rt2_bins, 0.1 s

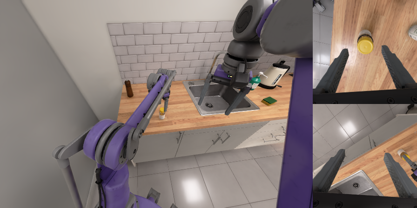R 350 0 1304, 0 0 -100, 0 100 0, 80. L 482 265 1045, 0 0 -100, 54 84 0, 68. Camera 28 42 1569, 61 36 -71, 52 -86 0

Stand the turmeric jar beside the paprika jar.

0 128 128 128 128 128 128 0 128 128 114 128 128 128 39
